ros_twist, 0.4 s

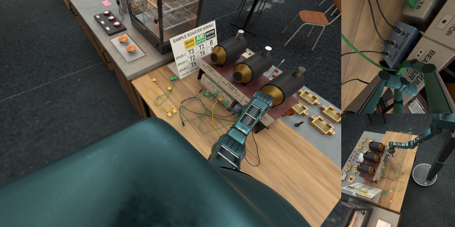R 639 180 150, 62 8 -78, 78 7 63, 31, tips 0 29 106, 18 10 151, -18 10 151. Base. Head 61 60. Camera 63 58 852, 24 43 -87, 87 -49 0

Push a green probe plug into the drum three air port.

twist: {linear: {x: 0.020, y: 0.001, z: 0.002}, angular: {x: 0.00, y: 0.00, z: 0.00}}
gripper: {position: 0.016}
thumb: {thumb_x: 0.000, thumb_y: 0.000, thumb_z: 0.000}
index: {index_x: 0.000, index_y: 0.000, index_z: 0.000}
middle: {middle_x: 0.000, middle_y: 0.000, middle_z: 0.000}
cmd_vel: {linear: {x: 0.000, y: 0.000}, angular: {z: 0.000}}
head: {pan: 0.00, tilt: 0.00}
